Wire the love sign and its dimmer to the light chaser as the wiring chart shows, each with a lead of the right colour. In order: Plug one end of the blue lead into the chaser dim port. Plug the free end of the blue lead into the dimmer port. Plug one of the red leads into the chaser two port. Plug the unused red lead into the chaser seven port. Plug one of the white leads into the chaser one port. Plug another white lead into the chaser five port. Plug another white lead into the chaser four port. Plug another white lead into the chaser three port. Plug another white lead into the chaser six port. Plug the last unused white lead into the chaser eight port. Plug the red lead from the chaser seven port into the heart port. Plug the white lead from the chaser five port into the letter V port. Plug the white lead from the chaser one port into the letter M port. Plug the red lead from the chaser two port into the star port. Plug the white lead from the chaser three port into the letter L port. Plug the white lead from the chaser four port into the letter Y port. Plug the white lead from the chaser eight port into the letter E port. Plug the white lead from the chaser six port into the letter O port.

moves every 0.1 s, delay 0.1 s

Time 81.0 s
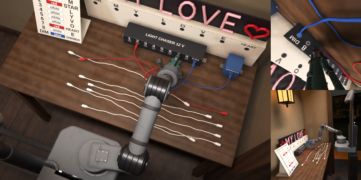C569 R552868437534551579480586453026e519775360

hold
hold
hold
R499496497
R498490494500502500500
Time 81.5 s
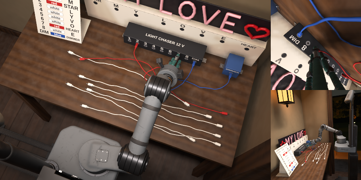C569 R552868437534551579480586453026e519775360

R496485490500507500500
R495482487500511500500
R495482484500515500500
R495483481500518500500
R494483480500520500500
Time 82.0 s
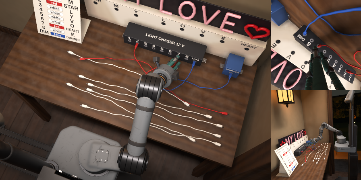C569 R549859430547551572472586457026e511767358

R494484479500520500500
R494484479500520499500
R494484478500520499500
R493485478500520499500
R493486477499520500500
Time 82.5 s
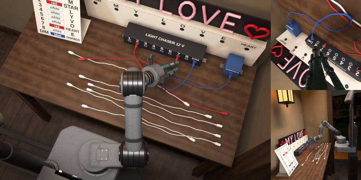C569 R546850418570551551459586470026e496759359

R494486476499521500500
R495487475500521499500
R496490474500520499500
R497492473499520499500
R499498473499521499500
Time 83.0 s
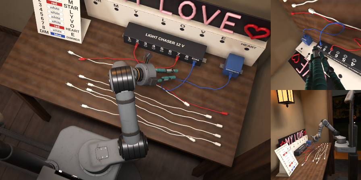C569 R543843405583551523451586487026e487754361

R500505473500521499500
R503513477500520500500
R505520482499519500500
R506524487499520499500
R506526491500520499500e505530531
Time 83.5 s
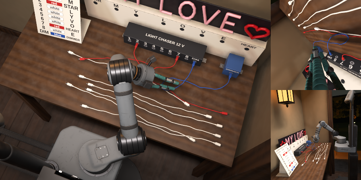C569 R544849393586551491450586505026e485759371

R506526493500519500500e509531526
R507526493500518500500e511529525
R506524494501517500500e511527524
R504523496501515500500
R504521497500510500500
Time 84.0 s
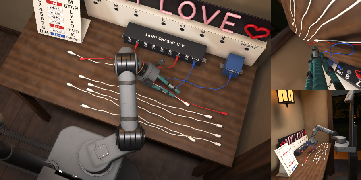C569 R547863389578550461455587522026e489775386

R504517497500506500500
R503512497
R502506499
R501502500
R500501500
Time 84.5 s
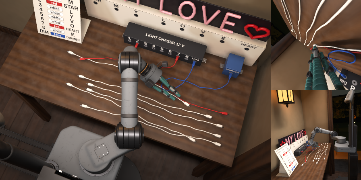C569 R549870388574549455458587525026e493783391

hold
hold
hold
R508501496500504500500
R516503491500507500500
R523505487500508501500
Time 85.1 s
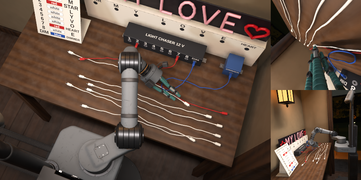C569 R549870387574550454458587526026e494783391

R524506486501507500500
R519509489
R512511493500501500500
R506510496
R503507499
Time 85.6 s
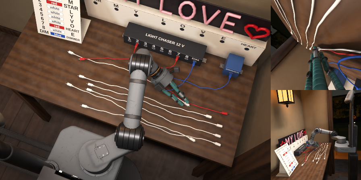C569 R560874381568550447461587531026e504787391

R501504500
hold
hold
R500502501500500500483
hold
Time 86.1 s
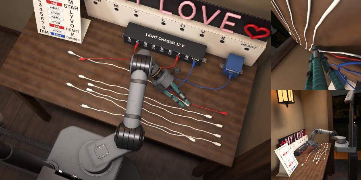C569 R560876381568550447461587531026e504788391

R500503502
R500502501
hold
R499500500
R498495501
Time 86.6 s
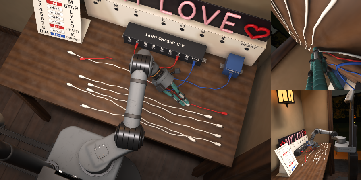C569 R561876381569550447461587530016e504789391

R496489503500499501500
R493481507500494500500e490483492
R489475509500490500500e485478487
R484475513500486500500
R480479517500484500500
